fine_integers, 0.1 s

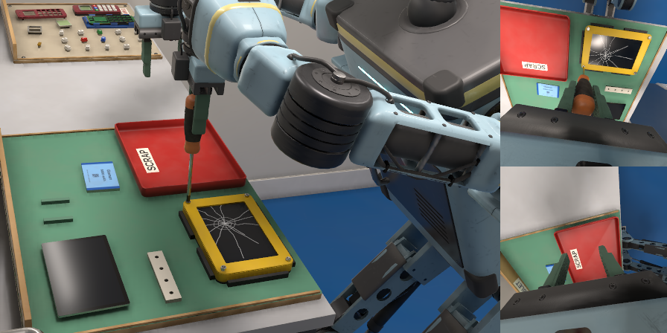R 417 -374 165, -2 -1 -100, -100 0 2, 56. L 434 -106 195, 0 -1 -100, 9 100 -1, 29. Base. Camera 758 813 708, -36 -78 -52, -93 35 13
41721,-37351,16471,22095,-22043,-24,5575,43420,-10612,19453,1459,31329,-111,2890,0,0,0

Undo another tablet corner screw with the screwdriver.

41748,-37354,16484,22101,-22048,-14,5575,43374,-10628,19254,-6658,30647,40,0,-8,5,1
